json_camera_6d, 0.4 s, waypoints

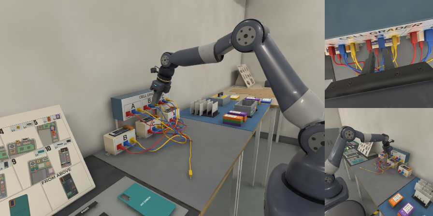R -38 -30 909, -33 82 46, 51 -26 82, 22. Base. Camera 410, -4 -96 -28
{"arm": {"position": [-0.038, -0.030, 0.909], "rotation": [-0.798, -0.504, 0.332, 0.505, -0.257, 0.824], "gripper": 0.022}, "base": [0.000, 0.000, 0.000]}

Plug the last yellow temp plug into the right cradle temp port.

{"arm": {"position": [-0.015, 0.002, 0.858], "rotation": [-0.920, -0.390, -0.048, 0.071, -0.283, 0.956], "gripper": 0.022}, "base": [0.000, 0.000, 0.000]}
